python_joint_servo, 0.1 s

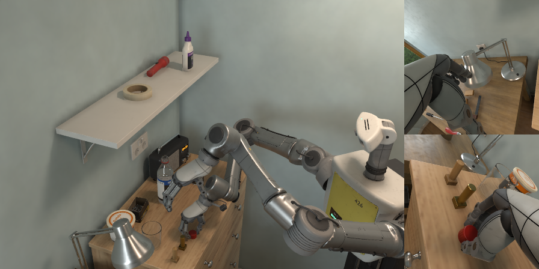R joints 38 82 -64 127 32 -54 75, 569 -364 19, 0 0 -100, 100 0 0, 25, tips 15 28 134, 26 69 136, 7 70 135, -11 45 63. L joints 106 19 -57 76 65 -101 73, 688 -121 421, 0 0 -100, -100 0 0, 104, tips 9 10 133, 25 -112 135, 7 -113 135, -11 -113 131. Torso joints 801. Camera 1028 794 1211, -34 -80 -50, -92 38 2
right.servo_j([0.671, 1.436, -1.117, 2.213, 0.561, -0.944, 1.309])
right.gripper.move(0.025)
right.move_thumb(0.015, 0.028, 0.134)
right.move_index(0.026, 0.069, 0.136)
right.move_middle(0.007, 0.070, 0.135)
right.move_ring(-0.011, 0.045, 0.063)
left.servo_j([1.850, 0.338, -0.995, 1.325, 1.131, -1.756, 1.276])
left.gripper.move(0.104)
left.move_thumb(0.009, 0.010, 0.133)
left.move_index(0.025, -0.112, 0.135)
left.move_middle(0.007, -0.113, 0.135)
left.move_ring(-0.011, -0.113, 0.131)
torso.move(0.801)

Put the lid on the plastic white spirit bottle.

right.servo_j([0.711, 1.485, -1.098, 2.244, 0.641, -0.946, 1.275])
right.gripper.move(0.011)
right.move_thumb(0.019, 0.064, 0.120)
right.move_index(0.023, 0.049, 0.129)
right.move_middle(0.006, 0.052, 0.128)
right.move_ring(-0.011, 0.045, 0.061)
left.servo_j([1.850, 0.339, -0.995, 1.327, 1.131, -1.757, 1.277])
